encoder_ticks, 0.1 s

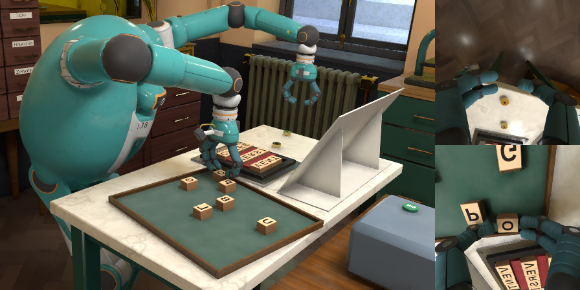R joints 113 76 -93 121 -84 74 104, 434 -209 27, 1 0 -100, -81 59 -1, 38, tips 0 -28 129, 12 27 130, -12 27 131. L joints 115 79 -95 84 -74 81 19, 557 366 80, 0 0 -100, 99 -13 -1, 28, tips 0 23 130, 12 -22 131, -12 -22 131. Torso joints 416. Base. Camera 705 -1323 523, -23 91 -34, 96 27 6
3332,2913,994,3423,1089,2885,3226,38,0,-28,129,12,27,130,-12,27,131,3361,2951,963,3000,1209,2975,2264,28,0,23,130,12,-22,131,-12,-22,131,416,0,0,2048

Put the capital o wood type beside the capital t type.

3332,2913,994,3424,1088,2884,3226,36,0,-26,129,12,25,130,-12,25,131,3361,2951,963,3000,1209,2975,2264,28,0,24,130,12,-22,131,-12,-22,131,416,0,0,2048
